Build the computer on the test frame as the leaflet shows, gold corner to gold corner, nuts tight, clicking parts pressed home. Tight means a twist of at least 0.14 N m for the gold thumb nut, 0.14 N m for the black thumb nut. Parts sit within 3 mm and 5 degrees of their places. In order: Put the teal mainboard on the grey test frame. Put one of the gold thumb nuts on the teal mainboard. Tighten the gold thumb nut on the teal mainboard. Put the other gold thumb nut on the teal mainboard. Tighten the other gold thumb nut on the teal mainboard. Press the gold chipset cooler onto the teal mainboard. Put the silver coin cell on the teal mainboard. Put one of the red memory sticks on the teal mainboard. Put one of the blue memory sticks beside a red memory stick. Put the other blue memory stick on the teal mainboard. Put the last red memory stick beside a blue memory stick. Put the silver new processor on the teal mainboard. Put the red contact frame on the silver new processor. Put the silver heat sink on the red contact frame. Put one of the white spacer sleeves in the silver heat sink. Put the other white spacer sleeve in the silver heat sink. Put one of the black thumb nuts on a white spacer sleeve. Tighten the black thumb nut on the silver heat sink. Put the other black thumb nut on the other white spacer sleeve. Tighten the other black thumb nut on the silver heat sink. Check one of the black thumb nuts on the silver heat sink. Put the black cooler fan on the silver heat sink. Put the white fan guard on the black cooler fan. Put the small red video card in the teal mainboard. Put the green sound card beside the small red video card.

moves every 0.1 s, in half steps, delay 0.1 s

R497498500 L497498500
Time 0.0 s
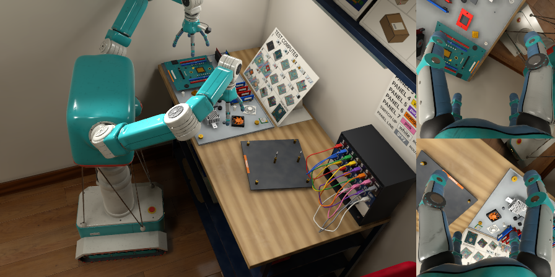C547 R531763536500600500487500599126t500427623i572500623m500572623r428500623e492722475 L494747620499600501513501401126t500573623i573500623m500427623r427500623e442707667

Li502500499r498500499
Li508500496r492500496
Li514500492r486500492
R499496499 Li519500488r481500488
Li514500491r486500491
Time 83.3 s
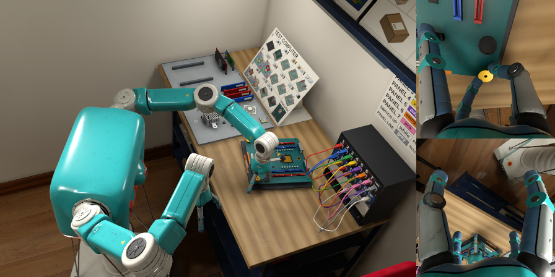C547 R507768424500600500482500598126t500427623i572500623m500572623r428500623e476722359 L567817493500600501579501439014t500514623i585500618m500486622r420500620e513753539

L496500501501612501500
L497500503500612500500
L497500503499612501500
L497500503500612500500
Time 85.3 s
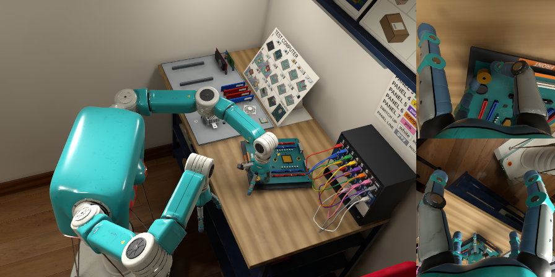C547 R507768424500600500482500598126t500427623i572500623m500572623r428500623e476722359 L567817493499600501407499537025t500519622i585500618m500480623r420500620e514758541

L499496501501384499500t500501500i505500496r492500495
L499496499501384499500m500499500r490500493
L499496499500384500500t500502501i509500493r490500493
L497496500500384500500r493500495
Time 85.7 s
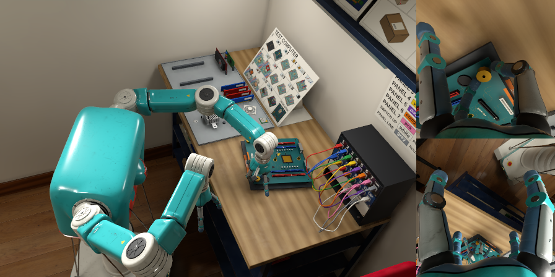C547 R507768424500600500482500598126t500427623i572500623m500572623r428500623e476722359 L567817493499600501412500453026t500520622i586500617m500480623r414500616e513756540

L499496501501384499500r495500497
L499496501501384499500r496500497
L499496499500384500500i503500497r497500497
L499496499500384500500
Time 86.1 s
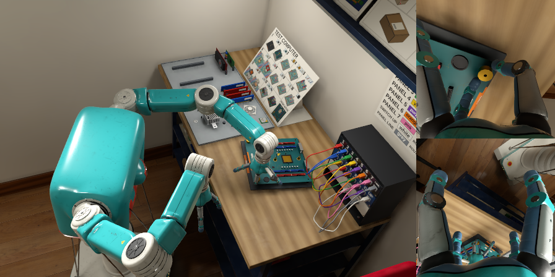C547 R506768424500600500482500598126t500427623i572500623m500572623r428500623e476722359 L567817493499600501481501402028t500521623i594500610m500479623r405500610e513755540

L499496499501384499500r498500498e497486497
L499496501501384499500i503500497r498500498
L499496501501384499500r498500498
L497498500501384499500
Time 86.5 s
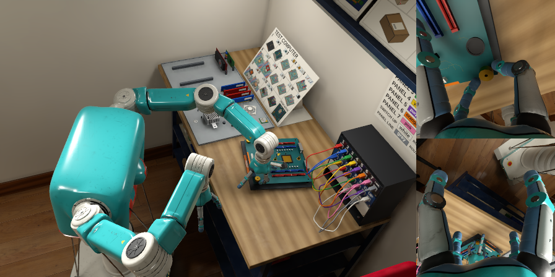C547 R506768424500600500482500598126t500427623i572500623m500572623r428500623e476721358 L567817493499600501564502423028t500521623i594500611m500479623r407500612e513753539

L499496499501384499500r496500496
L499494499500384500500
L499496501500384500500
L499498501501384499500e494482492
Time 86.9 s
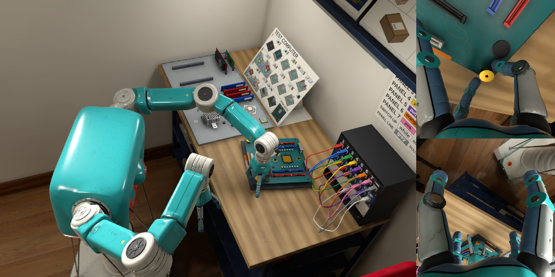C547 R506768424500600500482500598126t500427623i572500623m500572623r428500623e476721358 L567817493499600501600501501028t500521623i594500611m500479623r408500612e513751538

L497496500501384499500
L499494499501384499500
L499496499500384500500
L497498500500384500500
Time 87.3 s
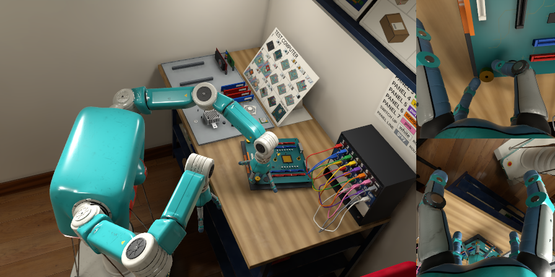C547 R506768424500600500482500598126t500427623i572500623m500572623r428500623e476722359 L567817493499600501562500578028t500521623i594500610m500479623r408500612e512748536

L497496500501384499500t500496500i502500498m500503500
L499496499501384499500t500495500m500504500
L500496500500392500500t500495500m500504500
L499496501499432499500t500495500m500504500
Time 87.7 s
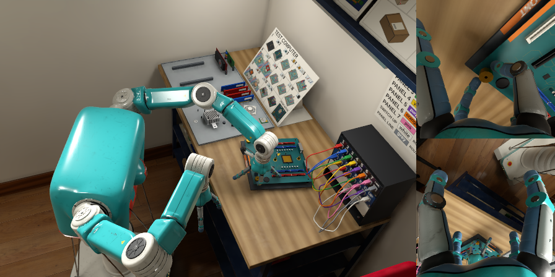C547 R506768424500600500482500598126t500427623i572500623m500572623r428500623e476722359 L567817493499600501479498598023t500518623i594500611m500481623r408500612e511745534

Lt500495500m500504500
L499496501500496500500m500499500
Lt500494496i502500498m500510495r497500497
Lt500488492i499500500m500520489r499500499
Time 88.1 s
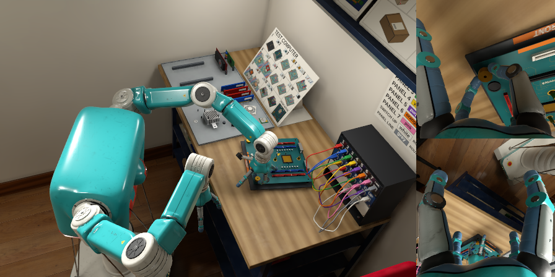C547 R506768424500600500482500598126t500427623i572500623m500572623r428500623e476722359 L567816493499600501450499587018t500514624i593500611m500483624r408500612e511744534

L497498500500510500500t500483489i497500503m500526484r502500502
L497496500500550500500t500484490i496500503r504500503
L499496501500594500500i496500503r504500503
L499496501500612500500i496500503r504500502
